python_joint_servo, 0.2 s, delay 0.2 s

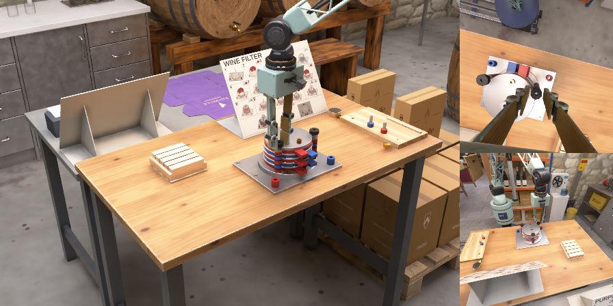R joints -31 32 96 0 51 25, 701 395 127, 0 0 -100, -10 99 0, 39. Torso joints 40. Camera -432 1355 899, 72 -49 -48, -57 -82 -2
arm.servo_j([-0.533, 0.562, 1.684, 0.000, 0.897, 0.431])
arm.gripper.move(0.039)
torso.move(0.040)

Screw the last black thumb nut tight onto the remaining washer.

arm.servo_j([-0.533, 0.562, 1.684, -0.001, 0.898, -0.215])
